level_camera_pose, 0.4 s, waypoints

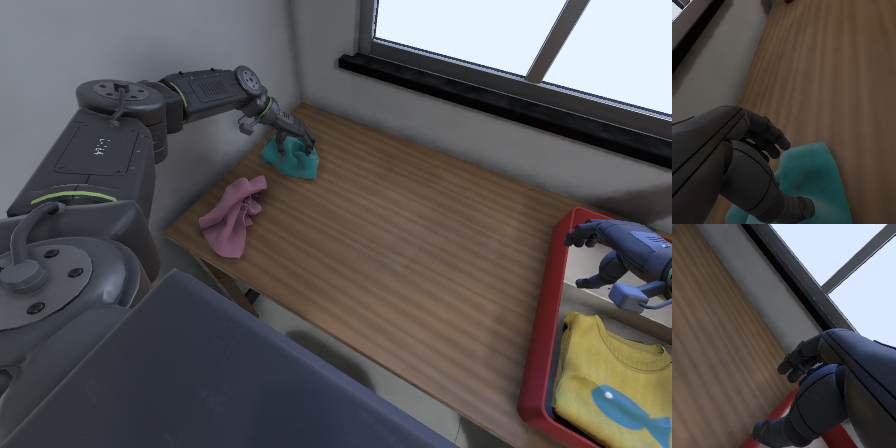R 350 384 193, 2 99 14, 14 -14 98, 50, tips 13 8 105, 18 70 106, 3 71 106, -11 71 102, -23 73 92. L -107 539 590, 0 100 0, -100 0 -7, 49, tips 12 -8 105, 18 -70 105, 3 -70 105, -11 -71 102, -23 -73 92. Base. Head 30 56. Camera 616, 0 83 56, 100 0 0
R588596298502599514514486598050t500500500i500500500m500500500r500500500l500500500 L473635397500600500400500493049t500500500i500500500m500500500r500500500l500500500 B500500500 E500500

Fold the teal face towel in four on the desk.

R588596298502599514514486598049t499501500i500499500r500499500l500499500 L474645398500600500400500492049r500501500l500501500 B499499500
